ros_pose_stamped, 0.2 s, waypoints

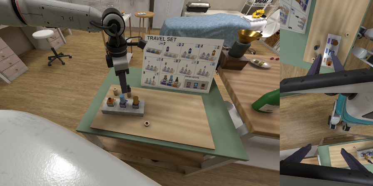R 298 -224 348, 0 0 -100, 0 100 0, 128. L 426 266 149, 0 0 -100, -74 -67 0, 40. Base. Head 27 48. Camera 140 36 505, 60 30 -74, 45 -89 0
right_pose: {position: {x: 0.2984, y: -0.2240, z: 0.3476}, orientation: {x: 0.000, y: 1.000, z: 0.000, w: 0.000}}
right_gripper: {position: 0.1280}
left_pose: {position: {x: 0.4256, y: 0.2662, z: 0.1488}, orientation: {x: 0.915, y: -0.404, z: 0.000, w: 0.001}}
left_gripper: {position: 0.0402}
base: {forward: 0.0000, left: 0.0000, turn_left: 0.000}
head: {pan: 0.471, tilt: 0.839}

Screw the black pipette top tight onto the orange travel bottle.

right_pose: {position: {x: 0.2984, y: -0.2238, z: 0.3476}, orientation: {x: 0.000, y: 1.000, z: 0.000, w: 0.000}}
left_pose: {position: {x: 0.4475, y: 0.2717, z: 0.1478}, orientation: {x: 0.976, y: -0.218, z: 0.000, w: 0.001}}
base: {forward: -0.0001, left: 0.0000, turn_left: 0.000}
head: {pan: 0.470, tilt: 0.839}
